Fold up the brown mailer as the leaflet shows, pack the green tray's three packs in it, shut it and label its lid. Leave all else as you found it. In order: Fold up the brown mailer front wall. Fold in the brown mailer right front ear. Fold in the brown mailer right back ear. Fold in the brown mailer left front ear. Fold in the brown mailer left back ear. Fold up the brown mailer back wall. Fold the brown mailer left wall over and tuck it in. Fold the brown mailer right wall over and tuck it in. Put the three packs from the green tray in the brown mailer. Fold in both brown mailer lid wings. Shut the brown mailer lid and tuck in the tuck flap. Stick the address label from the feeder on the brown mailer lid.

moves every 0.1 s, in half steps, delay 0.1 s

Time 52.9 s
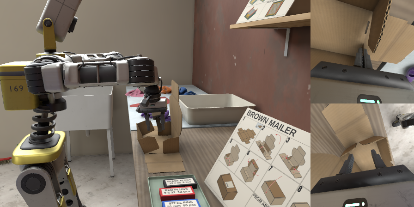C513 R501594514510599502401510508053e489523443 L507615569522598502490500600003e446526607

R498502494498488501500
hold
R501502502500500500500
R500504500 L498508499499502502490
R502518499500498500500
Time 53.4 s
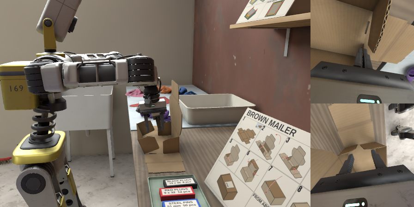C513 R500594512511599501401511493053e489522442 L507615569522598502490500600003e446526607

R502532499500496500500 L499508498499500502500
R502530499
R502522501
R515516502
R528518502
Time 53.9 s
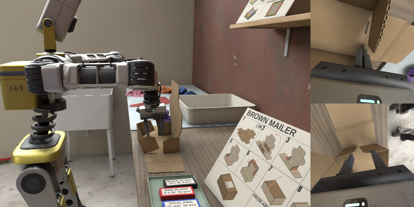C513 R501599512511599501401511491052e489525442 L507615569522598502490500600002e446526607

R532522503
R530524502499500502500
R519524501498500515500
R508522500497500524500 L498508499499502502511
R500516500499500517500 L498506499
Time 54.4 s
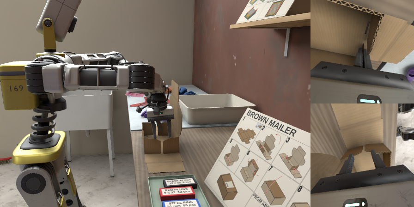C513 R508603512506600500401506491052e489529444 L507615569522598502490500600002e446527607

R496512501500500506500 L499502498
R499512502 L502490499
R498512507 L501476504498500499503
R499512517 L502444512494498493500e475468522
R498512528 L501420523489498493509e457460536
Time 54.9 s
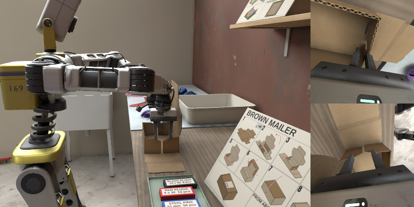C513 R509603513499600500400499491052e489531446 L507613569521598501491501600016e445526607

R497512530 L490434549488500502500e448474541
R493514527 L477468578489502512507e447492539
R493516519500500500500 L474502593491502519500
R493518511 L476526595494502521505
R494518502e499502504 L482542593496502520500
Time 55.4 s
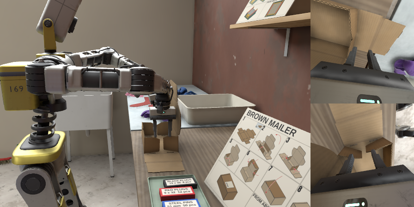C513 R508603519501600500400501491052e489531452 L503601584517598492491510599032e432521617

L490554591498502520503
L494566583498502515500
L495568568499502511500
L498544540
L502516514
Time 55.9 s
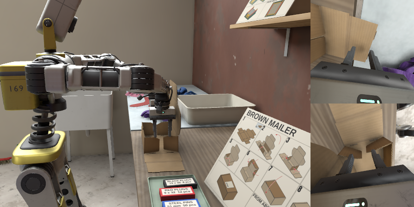C513 R508604520501600500400501492053e489530452 L500613605503599488490512599040e433530617

hold
hold
L500500500
hold
L498510501
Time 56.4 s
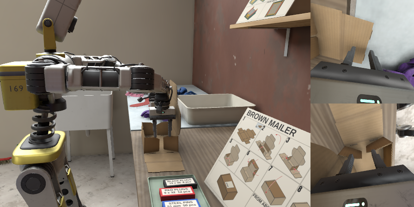C513 R508604520501600500400501492053e489530452 L499617608501599489491511599040e434532616

L496524501
L495530497500498500500
L497522489
L501512483
L502508480e507498496
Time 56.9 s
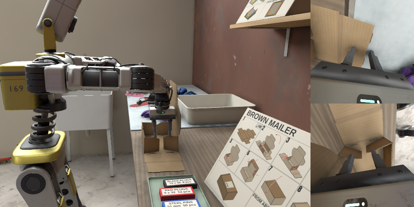C513 R508604520501600500400501492053e489530453 L498621608502599489490511599041e433534616

L502508479e511498495
R494518502
L501502489
L502496491
L501486489
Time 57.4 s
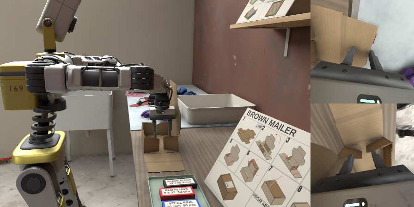C513 R508604520501600500400501492053e489530453 L499621606502600490490510599041e434532616

L502474487
L503464482
L503458476
L505458469
L506464465
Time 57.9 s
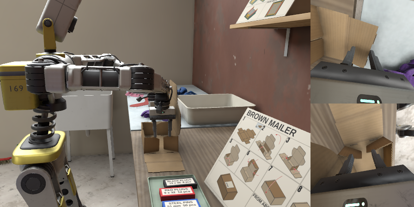C513 R508604520501600500400501492053e489530453 L498614604502600490490510599042e433529617

L506472465
L505480467
L504484480
L502482499e498486501
L501500523494500493500
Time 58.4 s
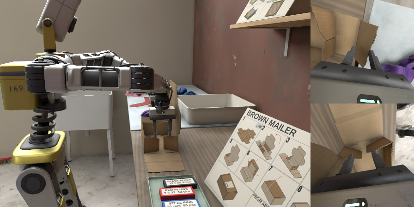C513 R508604520501600500400501492053e489530453 L499606599502600490490510599041e432525617

L497534545489498483500
L495566547486496473500
L498576534488494468500
L501558516492496473500
L500528506496498487500
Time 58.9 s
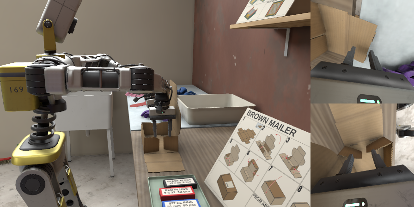C513 R508604520501600500400501492053e489531452 L498616607519596482490520597040e423531622

hold
hold
hold
hold
L503506489498502509500
L504508478498502515500
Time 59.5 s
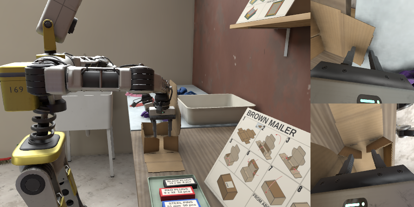C513 R508604520501600500400501492053e489531452 L498619608525595480491523597040e421533623

L504498478498504520500
L502486487494504523500
L502472480492506521500
L505462474491506517500e527486486
L506460465490504509500e512480492
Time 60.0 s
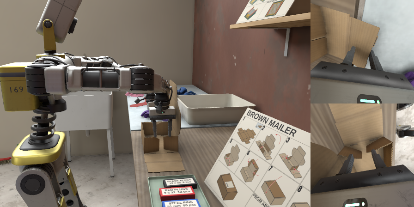C513 R508604520501600500400501492053e489531452 L498617604508597477490524597041e429533619

L507466460490502503500
L506480458489500499500
L506492458489500499500
L504506472496500499500
L503516489502500499481
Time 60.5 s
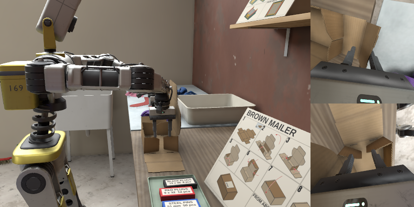C513 R508604520501600500400501492054e489530453 L499609595504595469490531594041e431530618

L501518498504500501500
L502514499
hold
hold
hold
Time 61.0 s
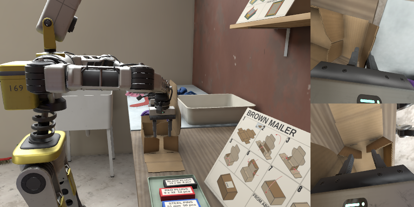C513 R508604520501600500400501492054e489530453 L499612593503596471490529595022e432531617

L502500499500500500478
hold
hold
hold
L502488491500500500500
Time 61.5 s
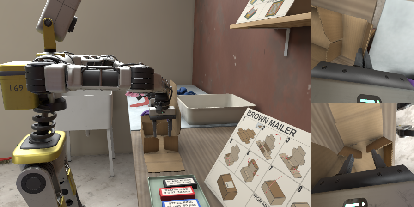C513 R508604520501600500400501492054e489530453 L499612594503596471490529595002e432531618

L502464487504500501500
L504448478511500501500
L504442465517500501500e510456493
R496520501501498502500 L507446454524500503500e523448480
L509452445528500504500
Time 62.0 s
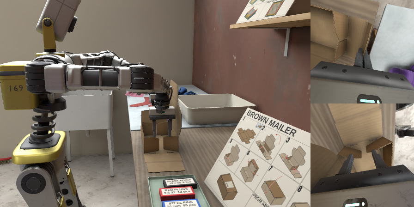C513 R508603520501600500400501492053e489530453 L500602590503598481490519598002e433524617

L509460439528500504500
L510470436528500504500
L508480437528500504500
L509488439526500503500
L507494454518500503500
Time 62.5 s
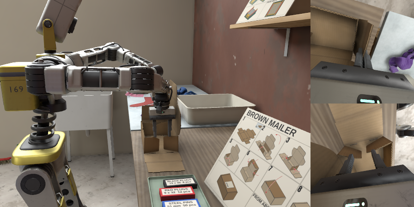C513 R508604520502600500400502491053e489531453 L501592575500600509489491599002e444514606

L505498474509500502500
L503496497498500501510
L501494516485500500500
L498492530479500498504
L498492534476500497500e463504543
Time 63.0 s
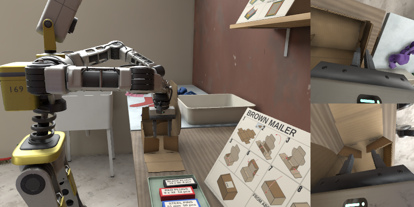C513 R508604520501600500400502491053e489531453 L502591570499599515490485598012e448512602

L497490532477500499505
L499488532479500498500
L497490532479500498500
L498488534479500498500
L498486534481500499500
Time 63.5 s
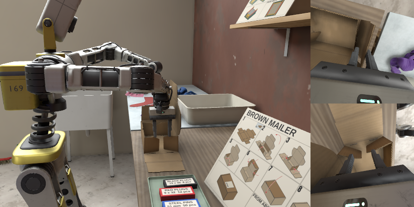C513 R508604520501600500400501491053e489530453 L501588579501600494490506599022e438514612

L498486534480500498500
L497484539479500498500
L497478545475500499500
L499480538479500498500
L499490519489500499500
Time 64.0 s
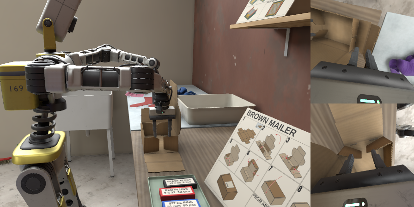C513 R508604520501600500400501491053e489530453 L500583589503596474490526596022e429518619

hold
hold
hold
L496520537487500500500
L494538571474500497500e483530511
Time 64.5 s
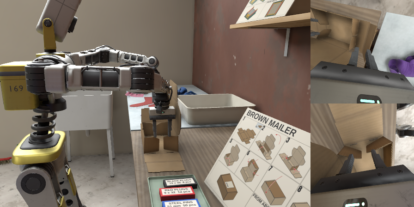C513 R508604520501600500400501491053e489530453 L499581591504595469490531595022e427519620

L491550574468500497500
L495554552465500496503
L499560523465500496500
L502564499465500496512
L505566467470500497500
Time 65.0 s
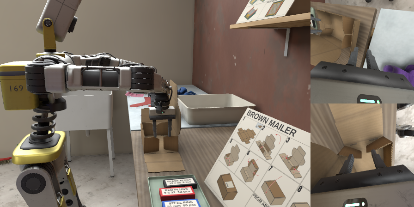C513 R508604520501600500400502491053e489530453 L498594605506582443492557582025e427530621

L509566439477500499512
L510546416485500498500
L512522409491500498505
L509506424494500500500
L507500446
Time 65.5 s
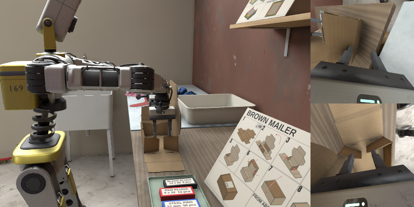C513 R508604520501600500400502491053e489530453 L500607588508569428493572569054e430541617

L506490457502498499500
L506476458506500500500e502474506
L506470457506500500500
L507472454506500500500
L507482452507500502500
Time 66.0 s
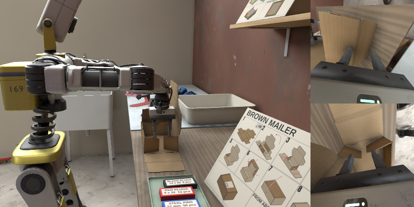C513 R508604520502600500400502491053e489531453 L501603577508570429493571570054e430537618

L508488452511500501500
L508502464520496496500
L511514480529492491500
L512522492534490488500
L513522494534490488504e513464494
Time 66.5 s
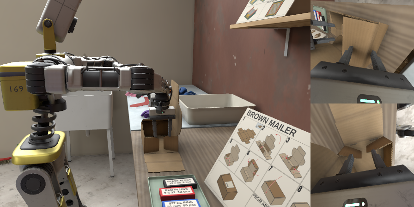C513 R508604520502600500400502491053e489531453 L503601565512580441492560580054e431532618

L513524494534490488500
L515526493533490486505
L514524498535492485500
L513524500535494485500e530480476
L511526501535494485500e527502479
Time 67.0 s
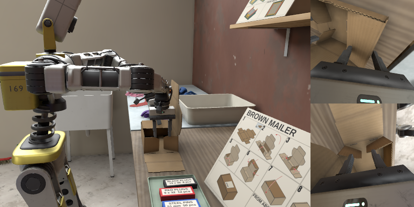C513 R508604520502600500400502491054e489530453 L505606564527592471491532594060e436523614

L511528503533494486500e525508480
L513528509533496484500e527508477
L513528515533498484497e523512480
L510524518524498491500e514516490
L506518521511498497487e502518499
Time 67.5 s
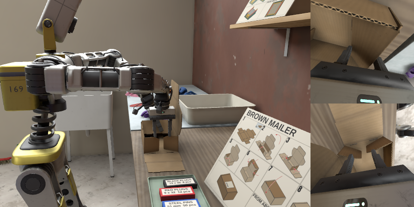C513 R508604520501600500400501491054e489530453 L508611565540592498490506599060e443524609

L504516522508498500500
L504514520509500502485
L503514516
L501516518502498501490
L503516516500498500483
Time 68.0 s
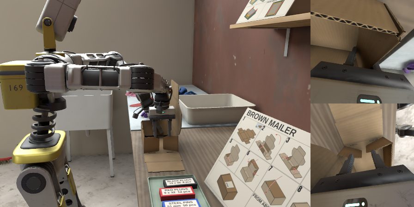C513 R508603520501600501400501491052e489530453 L509615569542590508490496599033e444527608

L503514510502498499490
L502510506504498501490
L502508506504498501490
L503508503502500501491
L502506501504500501492
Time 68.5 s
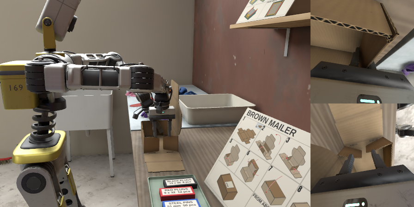C513 R508603520501600500400501491053e489530453 L508616570542590507490498599015e443527609

L502506501504498501493
L502506499506498500494
L502506499506498500494
L504504499506500500494
hold
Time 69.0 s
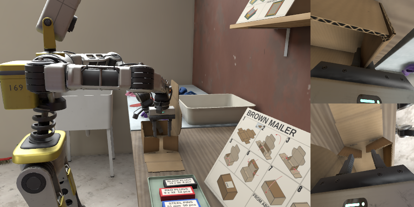C513 R508603520501600500400501491053e489530453 L508617571542590506490498599010e442528610

L503504497
hold
hold
hold
hold
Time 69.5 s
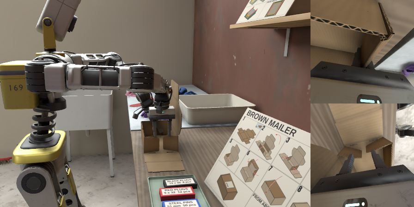C513 R508603520501600500400501491053e489530453 L508617571542590506490498599009e442528610

hold
R496504495 L502504499
R494488487499502504500 L502506501
R485472458501516504500 L501516502
R480462433502532501500 L501526502506498500510
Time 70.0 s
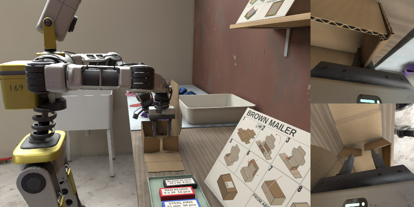C513 R507603519500600500400500492053e489530451 L509617571542590506490498600009e442528610

R484476425503546503500 L499534502506498500503
R490496432502558506497 L501534504
R499510442502564506500e490496440 L501540502
R505518448504566505500 L501546502
R509522453504564505497 L501548502
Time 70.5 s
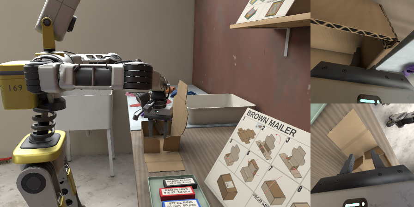C513 R503598503498600502405498530050e488526432 L508618571542590507490497599014e443529609

R512524457504564505494 L501550502
R515530460502564506500 L503552503
R517532459502564506497
R520536456504564505500e484514459 L503550503
R524542453504564505500e485510463 L503548503
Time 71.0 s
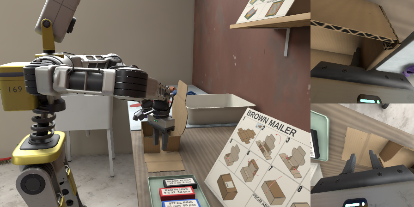C513 R505603490498600507438493579041e485530420 L508619571541591507490497599014e443530609

R531554445502562506500 L503536503
R535560442501554504500 L503524503
R524540461502532501500 L505520503
R509514487
hold
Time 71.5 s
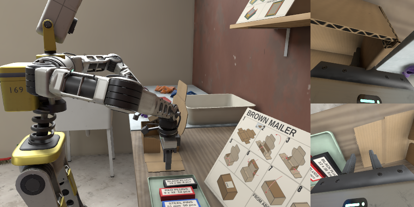C513 R512617475499599511490489599041e481535411 L508619571540592507490497599014e443530609

hold
R502502501
hold
hold
R503504503
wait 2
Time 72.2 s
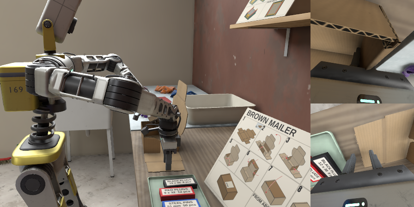C513 R512617476499599512490488599041e481535411 L508619571541591507490497599013e443530609

hold
L503510503
L503502503
L504496501
L504492501
hold
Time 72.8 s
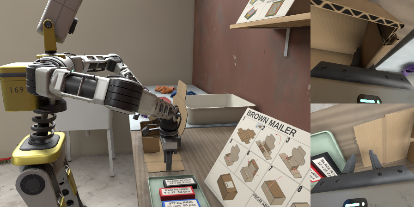C513 R512617476499599512490488599041e481535411 L508618571541591508489496599013e443529610

L502496499
hold
hold
hold
L500500500500500500494
L500500500500500500494
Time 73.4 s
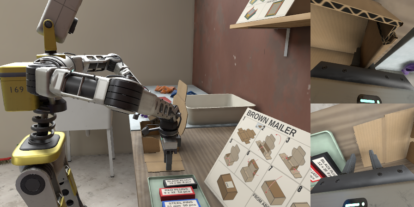C513 R512617476499599512490488599041e481535411 L509617571542590508490496599012e442529610

L501502502500498500495
L499506504502498501495
hold
hold
L501514502504500501505
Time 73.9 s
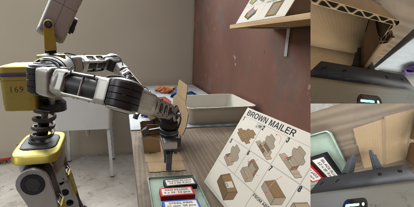C513 R512617476499599512490488599041e481535411 L509617571542590506490498599009e442529610

L502524501
L502530501
L501538502e514514485
L501546502507498502500
L501550502507498502505
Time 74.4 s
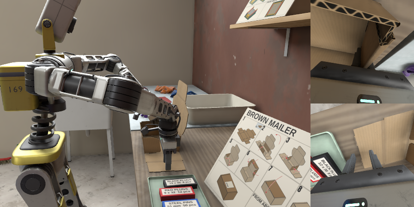C513 R511616476499599512490488599041e481534411 L509618571543590506490499599010e442530610

L501552502
L501554502
L501554502
hold
hold
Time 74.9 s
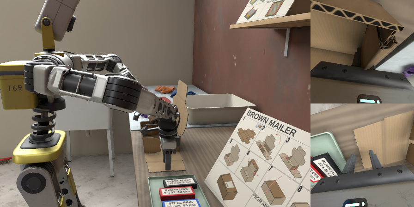C513 R511616476500599512489488599041e481534411 L509619571542590506490499599009e442530610

L501550502
L501538502
L501526502
L502524501
hold
